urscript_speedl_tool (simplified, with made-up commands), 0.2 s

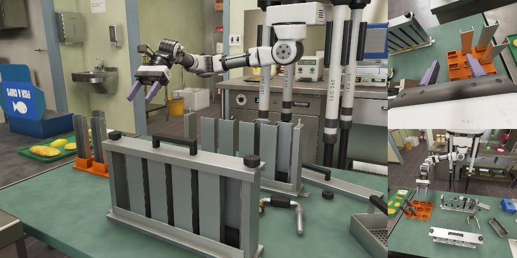R -174 168 980, -40 62 -67, -85 2 53, 65. Base. Camera 387, -1 27 96, 100 3 0

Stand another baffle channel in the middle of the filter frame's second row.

speedl(in_tool([0.006, 0.226, 0.043, 0.02, -0.01, 0.00]), a=5)
rq_move(104)
set_base([0.000, 0.000, 0.00])
